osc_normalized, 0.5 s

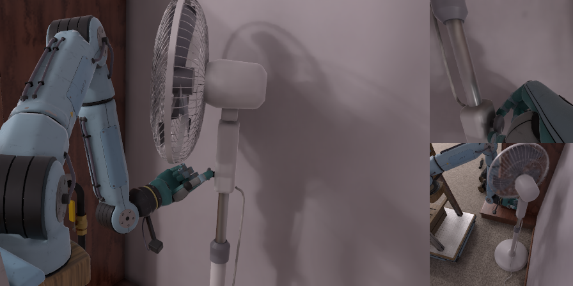R 844 20 724, 62 -61 50, 78 48 -40, 14, tips 15 25 124, 16 64 125, 7 44 65, -10 40 58, -21 40 52. Camera -265 -756 1369, 76 52 -38, 59 -81 6

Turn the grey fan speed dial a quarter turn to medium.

[0.004, -0.004, -0.002, 0.258, -0.519, 0.002, 1.00, 0.008, 0.044, -0.014, 0.006, -0.045, -0.018, 0.000, 0.006, -0.005, -0.006, 0.006, -0.006, -0.003, 0.008, -0.006]
